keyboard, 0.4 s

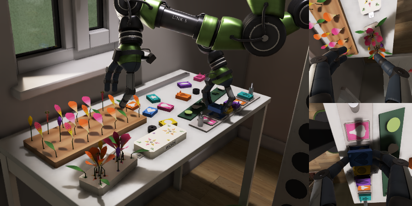R 256 555 1177, 0 100 0, -75 0 66, 52, tips 0 -35 145, 12 35 146, -12 35 146. L -88 387 869, -27 96 5, 47 18 -87, 64, tips 0 41 146, 12 -40 147, -12 -40 147. Base. Camera 608, 2 43 90, 100 -4 0

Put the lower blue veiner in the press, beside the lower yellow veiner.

R> d1 f18 x15
